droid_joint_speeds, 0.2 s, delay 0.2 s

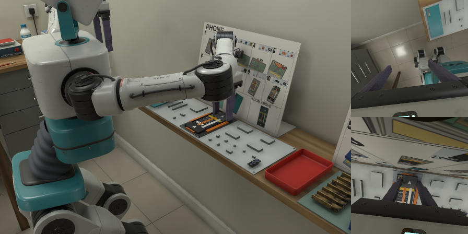R joints 98 32 -92 87 -83 92 -135, 510 -155 24, 0 0 -100, 17 -99 0, 55. L joints 150 69 -97 127 -41 114 -113, 235 281 218, 0 0 -100, 0 -100 0, 128. Torso joints 211. Base. Camera -87 -1009 569, 38 79 -47, 89 -45 -4

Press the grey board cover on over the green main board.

[0.00, 0.00, 0.00, 0.00, 0.00, 0.00, 0.00, 0.88, 0.00, 0.00, 0.00, 0.00, 0.00, 0.00, 0.00, 0.00, 0.000, 0.000, 0.000, 0.00]
